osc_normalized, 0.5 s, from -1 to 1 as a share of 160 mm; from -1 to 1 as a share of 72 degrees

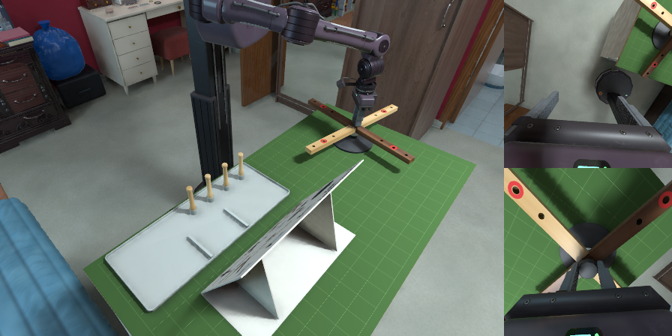R 557 12 97, 0 0 -100, -48 88 0, 34. L 338 405 360, 0 0 -100, 0 -100 0, 110. Base. Camera 711 -1063 761, -37 65 -67, 87 49 0

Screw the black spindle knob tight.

[0.002, -0.002, -0.001, 0.000, -0.002, -0.787, 1.00, 0.000, 0.000, 0.000, 0.000, 0.000, 0.000, -1.00, 0.000, 0.000, 0.000]
